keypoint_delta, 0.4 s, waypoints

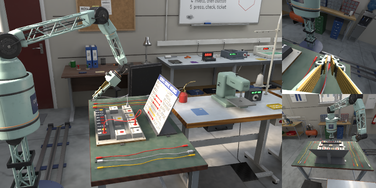R -378 674 1850, -70 67 -23, -39 -9 91, 14. Base. Camera 1556, 0 34 94, 100 0 0

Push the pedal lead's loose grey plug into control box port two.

R479451435572547507571549474 B500500500
